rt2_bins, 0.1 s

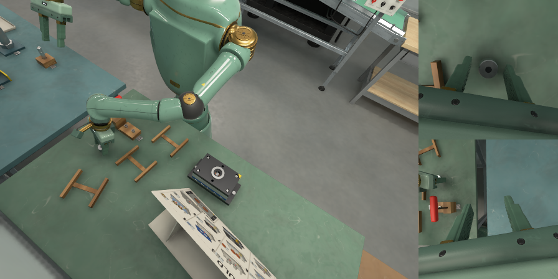R 465 -272 311, 46 8 -88, 18 -98 0, 51. L 588 -17 37, 25 -8 -97, -29 -96 0, 52. Base. Camera 772 482 798, -52 -20 -83, -54 83 14

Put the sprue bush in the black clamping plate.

0 128 128 128 128 128 128 138 128 128 128 128 128 128 228 128 128 128
